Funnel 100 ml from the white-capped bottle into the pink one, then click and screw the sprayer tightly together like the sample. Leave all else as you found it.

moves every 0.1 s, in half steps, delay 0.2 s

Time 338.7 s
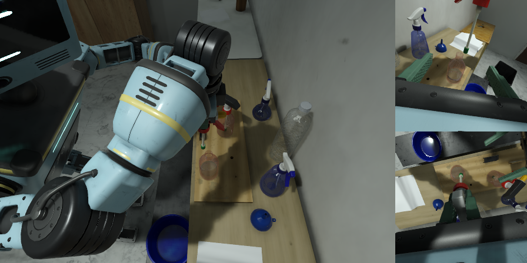C555 R494602332499600508493492599016e449574271 L488629358530526408405500469104e422632466

R506498504495472498500e496494517
R503498501497486499500
hold
hold
hold
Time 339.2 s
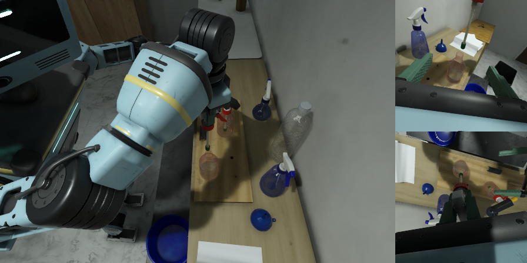C555 R496601333500600500457500590016e449572278 L488629358530526408405500469104e422632466

hold
hold
hold
hold
hold
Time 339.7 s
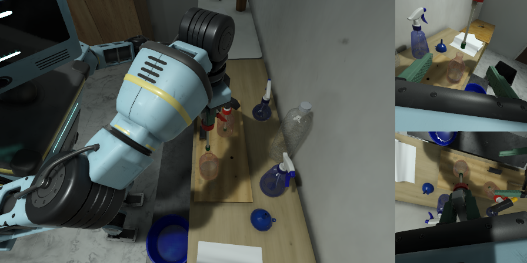C555 R496601333501600500457500590016e449572278 L488629358530526408405500469104e422632466

hold
hold
hold
hold
hold
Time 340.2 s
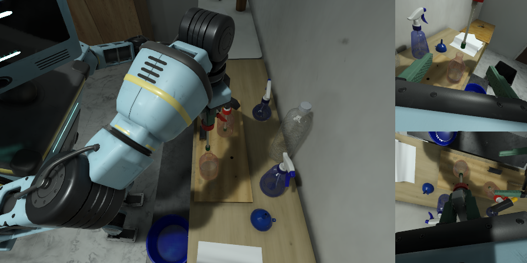C555 R496601333501600500457500590016e449572278 L488629358530526408405500469104e422632466

R500504500
R501510502
R503516501
R503522501499500498500
R502528499
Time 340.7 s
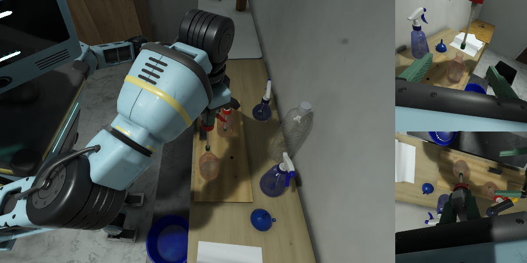C555 R496602333501600500457500590016e449572278 L488629358530526408405500469104e422632466

R502530499
R500534500
R500538500
R500548500
R500556500
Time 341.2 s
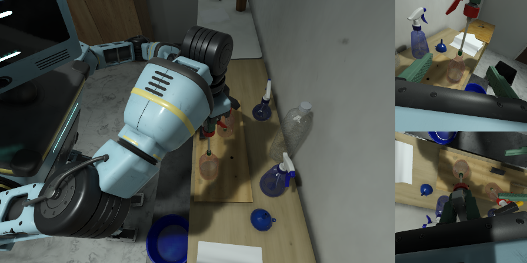C555 R497609333501600500457501590016e450576275 L488629358530526408405500469104e422632466

R500566500
R500572500
R500568500
R500558500
R500540500
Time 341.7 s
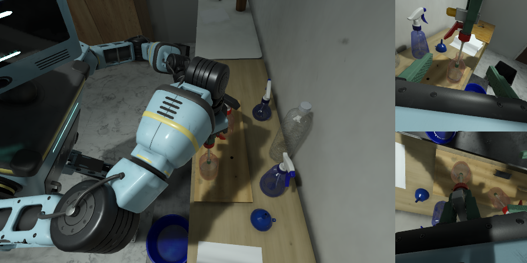C555 R497625333501600500457501590016e453584271 L488629358530526408405500469104e422632466

R500526500
hold
R500504500
hold
hold
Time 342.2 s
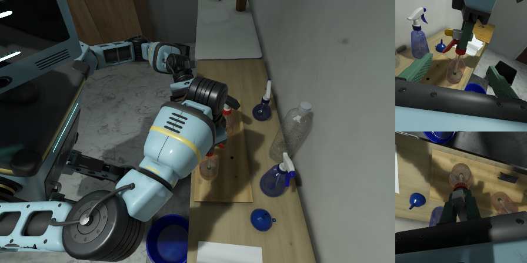C555 R497635333501600500457501590016e454590270 L488629358530526408405500469104e422632466

hold
hold
hold
hold
hold
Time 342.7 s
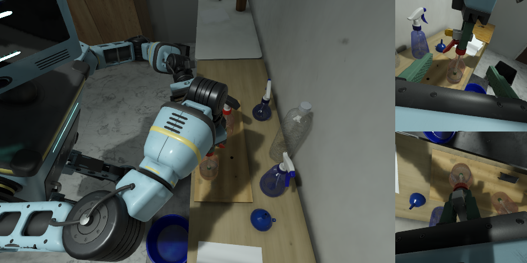C555 R497635333501600500457501590016e454590270 L488629358530526408405500469104e422632466

hold
hold
hold
hold
hold
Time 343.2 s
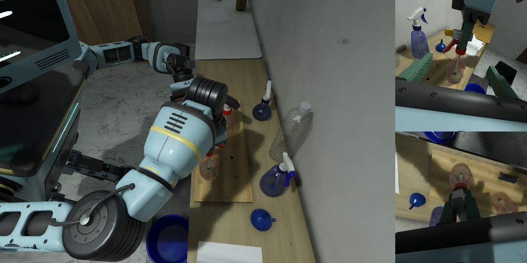C555 R497635333501600500457501590016e454590270 L488629358530526408405500469104e422632466

hold
hold
hold
hold
hold
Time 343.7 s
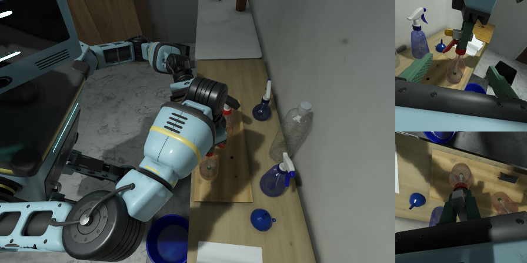C555 R497635333501600500457501590016e454590270 L488629358530526408405500469104e422632466

hold
hold
hold
hold
hold
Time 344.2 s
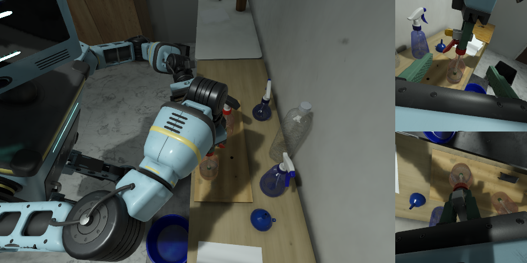C555 R497635333501600500457501590016e454590270 L488629358530526408405500469104e422632466

hold
hold
hold
hold
hold
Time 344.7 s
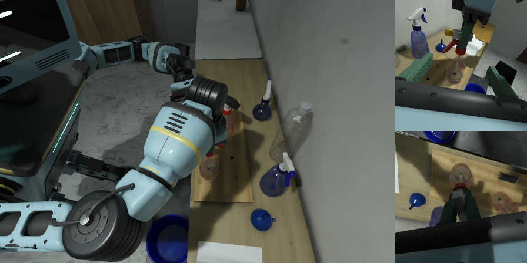C555 R497635333501600500457501590016e454590270 L488629358530526408405500469104e422632466

hold
hold
hold
hold
hold
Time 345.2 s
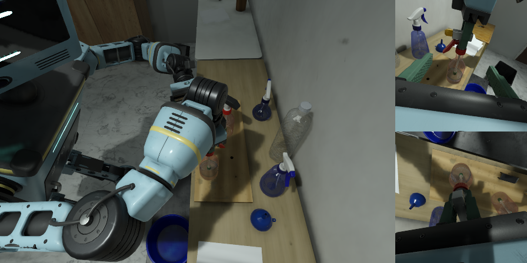C555 R497635333501600500457501590016e454590270 L488629358530526408405500469104e422632466

hold
hold
hold
hold
hold
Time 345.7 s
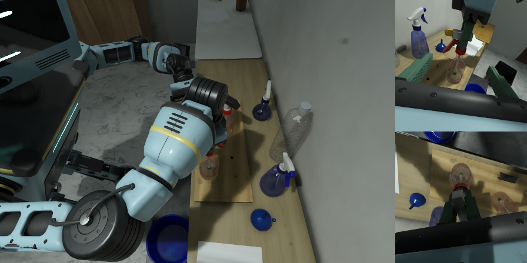C555 R497635333501600500457501590016e454590270 L488629358530526408405500469104e422632466

hold
hold
hold
hold
hold
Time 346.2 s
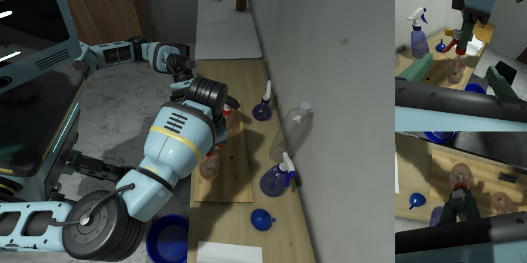C555 R497635333501600500457501590016e454590270 L488629358530526408405500469104e422632466

hold
hold
hold
R501502497502500499500
R501504497503500501500
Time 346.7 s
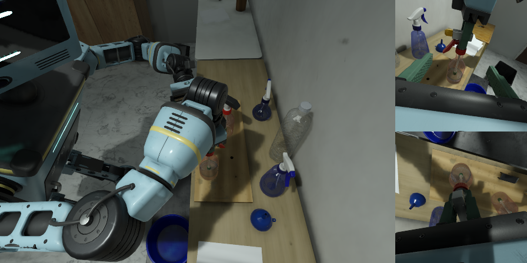C555 R497635333501600500457501590016e454590270 L488629358530526408405500469104e422632466

R501506497
R501508497
R502510499
R500510500
R500508500
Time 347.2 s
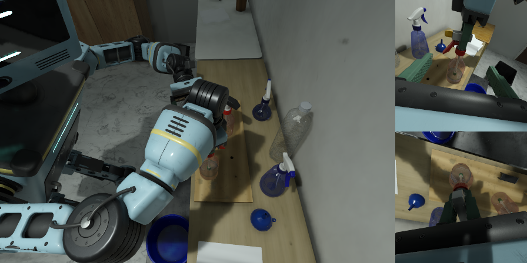C555 R497636333501600501457499590016e454591269 L488629358530526408405500469104e422632466

R500508500
hold
hold
hold
hold
